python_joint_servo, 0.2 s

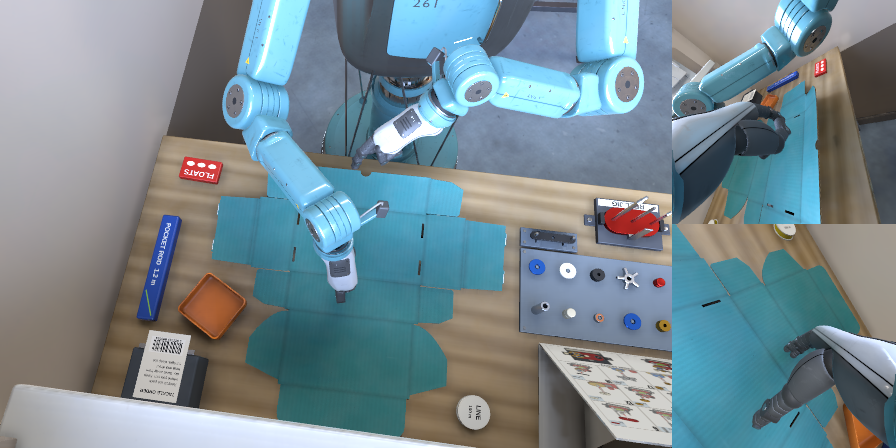R joints 52 27 -34 83 38 -97 25, 538 -238 55, -45 -1 -89, 89 2 -45, 96, tips 15 -11 124, 21 105 124, 4 105 125. L joints 67 4 -70 107 49 -78 20, 382 -133 160, 1 -2 -100, -35 94 -2, 0, tips 33 -78 95, 28 -110 121, 5 -40 64. Torso joints 267. Base. Camera 785 -275 969, -33 4 -94, 11 99 0
right.servo_j([0.903, 0.465, -0.597, 1.441, 0.672, -1.702, 0.444])
right.gripper.move(0.096)
right.move_thumb(0.015, -0.011, 0.124)
right.move_index(0.021, 0.105, 0.124)
right.move_middle(0.004, 0.105, 0.125)
left.servo_j([1.173, 0.071, -1.217, 1.869, 0.849, -1.360, 0.352])
left.gripper.move(0.000)
left.move_thumb(0.033, -0.078, 0.095)
left.move_index(0.028, -0.110, 0.121)
left.move_middle(0.005, -0.040, 0.064)
torso.move(0.267)
base.move(0.000, 0.000, 0.000)

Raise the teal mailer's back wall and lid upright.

right.servo_j([0.961, 0.452, -0.585, 1.393, 0.626, -1.678, 0.478])
right.gripper.move(0.076)
right.move_thumb(0.015, 0.004, 0.124)
right.move_index(0.021, 0.093, 0.125)
right.move_middle(0.004, 0.093, 0.125)
left.servo_j([1.148, 0.059, -1.228, 1.672, 0.918, -1.186, 0.116])
left.move_thumb(0.033, -0.078, 0.094)
